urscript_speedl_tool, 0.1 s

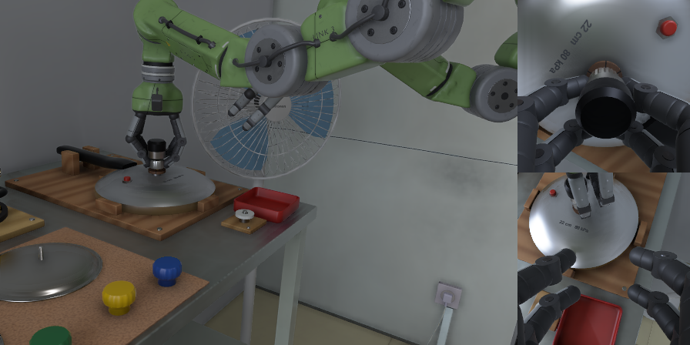R -14 157 863, -64 77 9, 14 0 99, 44, tips 18 -30 147, 18 29 147, -18 29 147, -18 -30 146. L -177 257 863, 1 100 0, -99 1 -16, 19, tips 18 17 145, 18 -17 145, -18 -5 140, -18 5 141. Base. Camera 321, 2 30 95, 100 -8 0

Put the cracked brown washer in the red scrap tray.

speedl(in_tool([0.000, 0.000, 0.000, 0.00, 0.00, 0.00]), a=5) # right
rq_move(165) # right
set_thumb([0.000, 0.000, 0.000]) # right
set_index([0.000, 0.000, 0.000]) # right
set_middle([0.000, 0.000, 0.000]) # right
set_ring([0.000, 0.000, 0.000]) # right
speedl(in_tool([-0.002, 0.037, 0.000, -0.05, -0.06, -2.05]), a=5) # left
rq_move(247) # left
set_thumb([0.000, 0.000, 0.000]) # left
set_index([0.000, 0.000, 0.000]) # left
set_middle([0.000, 0.000, 0.000]) # left
set_ring([0.000, 0.000, 0.000]) # left
set_base([0.000, 0.000, 0.00])
